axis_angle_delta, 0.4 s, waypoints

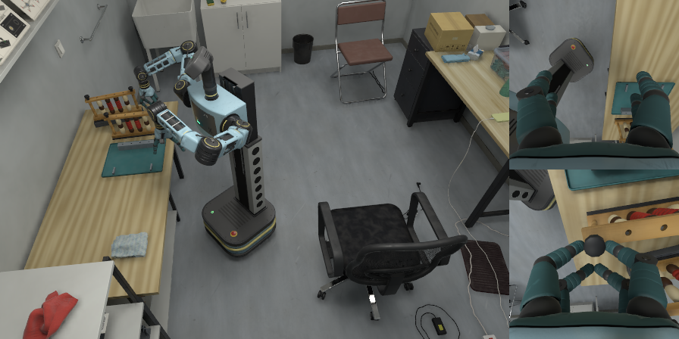R 173 -528 975, 0 0 -100, 74 -67 0, 25, tips 19 -20 131, 19 21 131, -19 7 127, -19 -7 127. L 349 37 1126, 0 0 -100, 81 -59 0, 112, tips 19 66 131, 19 -66 131, -19 -66 131, -19 66 131. Base. Camera 784 1250 2262, -41 -54 -74, -76 65 -5

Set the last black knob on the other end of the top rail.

right position: 0.0 0.1 -0.6; gripper: 1.0; thumb: 0.0 0.8 -0.2; index: 0.0 -1.5 -0.5; middle: 0.0 -0.1 -0.1; ring: 0.0 0.1 -0.1
left position: 0.0 0.0 0.0
base: 0.0 0.0 0.0
